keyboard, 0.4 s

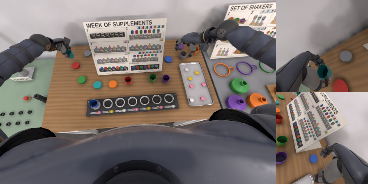R 252 521 441, 0 100 0, -72 0 70, 59, tips 15 10 125, 24 83 125, 6 84 126, -10 40 66, -21 39 59. L -441 593 495, -1 100 1, 21 1 -98, 37, tips 15 -20 124, 24 -72 126, 6 -72 125, -10 -40 59, -21 -40 54. Base. Head -6 69. Camera 673, 0 93 36, 100 0 0

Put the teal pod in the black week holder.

L> d49 r20 s78 e6 x15 ring -1 -1 0 little 0 -1 -2
